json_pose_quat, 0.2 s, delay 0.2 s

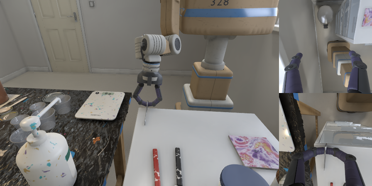R 405 -354 166, 11 -7 -99, 1 100 -7, 0, tips 0 -8 130, 0 4 131. L 455 280 416, 0 0 -100, 0 -100 0, 126, tips 0 75 146, 0 -74 147. Camera 914 -324 514, -87 -10 -49, -11 99 -1
{"right": {"position": [0.405, -0.354, 0.166], "rotation": [0.057, 0.001, 0.998, -0.034], "gripper": 0.000, "thumb": [0.000, -0.008, 0.130], "index": [0.000, 0.004, 0.131]}, "left": {"position": [0.455, 0.280, 0.416], "rotation": [0.000, -1.000, 0.000, 0.001], "gripper": 0.126, "thumb": [0.000, 0.075, 0.146], "index": [0.000, -0.074, 0.147]}}

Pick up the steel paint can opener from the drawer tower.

{"right": {"position": [0.411, -0.348, 0.161], "rotation": [0.059, 0.003, 0.998, -0.002], "thumb": [0.000, -0.012, 0.129], "index": [0.000, 0.009, 0.130]}}
